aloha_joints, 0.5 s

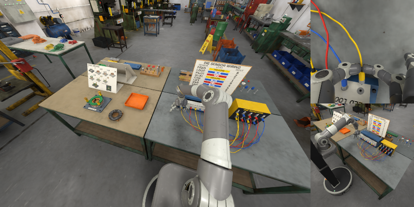R joints 3 66 30 69 -65 67 -69, 731 112 47, 3 -17 -98, 1 98 -17, 1, tips 0 -14 158, 30 108 170, 0 10 160, -30 107 170. Torso joints 841. Base. Camera 16 179 889, 64 19 -74, 29 -96 0
[0.058, 1.160, 0.526, 1.211, -1.131, 1.177, -1.203, 0.00, 0.000, -0.014, 0.158, 0.030, 0.108, 0.170, 0.000, 0.010, 0.160, -0.030, 0.107, 0.170, 0.841, 0.000, 0.000, 0.000]

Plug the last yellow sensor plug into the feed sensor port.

[0.042, 1.190, 0.520, 1.121, -1.123, 1.226, -1.260, 0.00, 0.000, -0.011, 0.156, 0.030, 0.107, 0.170, 0.000, 0.005, 0.157, -0.030, 0.107, 0.170, 0.841, 0.000, 0.000, 0.000]
